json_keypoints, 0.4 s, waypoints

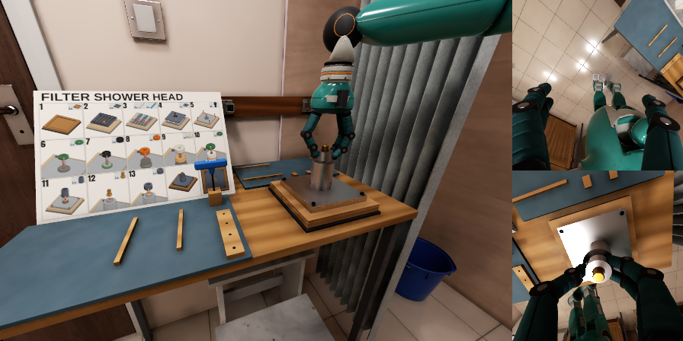R 299 -500 132, 1 1 -100, -71 -71 -1, 26, tips 0 -22 145, 12 21 147, -12 21 147. L 342 184 389, 0 -7 -100, 4 -100 7, 126, tips 0 75 145, 12 -74 147, -12 -74 147. Base. Head -52 22. Camera 165 -73 252, 58 -73 -37, -78 -62 0
{"right": {"points": [297.5, -500.8, 252.3, 315.0, -483.6, 132.6, 282.6, -515.9, 132.0], "thumb": [0.0, -21.9, 145.5], "index": [11.5, 20.6, 146.8], "middle": [-11.5, 21.4, 146.5]}, "left": {"points": [342.1, 192.7, 508.4, 345.0, 111.2, 394.0, 338.7, 256.8, 383.4], "thumb": [0.0, 75.1, 145.4], "index": [11.5, -74.0, 146.6], "middle": [-11.5, -74.0, 146.6]}, "base": [0.0, 0.0, 0.000], "head": [-0.900, 0.383]}

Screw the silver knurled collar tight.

{"right": {"points": [297.5, -501.2, 252.3, 316.6, -482.5, 132.7, 281.1, -516.9, 131.9], "thumb": [0.0, -24.5, 145.5], "index": [11.5, 22.8, 146.7], "middle": [-11.5, 23.7, 146.6]}, "left": {"points": [342.2, 192.2, 508.5, 345.1, 110.7, 394.1, 338.8, 256.3, 383.5]}, "base": [0.2, -0.4, 0.000]}
